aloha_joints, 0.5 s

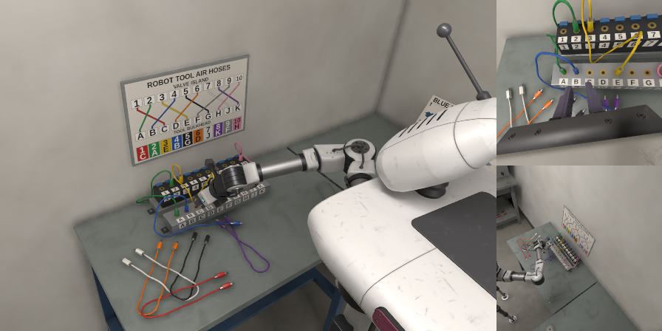R joints 43 102 -96 118 -118 60 67, 784 166 134, 59 21 -78, 35 -94 2, 24. Torso joints 619. Base. Camera -142 542 1025, 69 -41 -60, -47 -88 6
[0.742, 1.782, -1.674, 2.065, -2.067, 1.045, 1.165, 0.22, 0.619, 0.000, 0.000, 0.000]

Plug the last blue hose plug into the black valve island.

[0.754, 1.815, -1.658, 1.815, -1.416, 1.188, 0.224, 0.22, 0.619, 0.000, 0.000, 0.000]
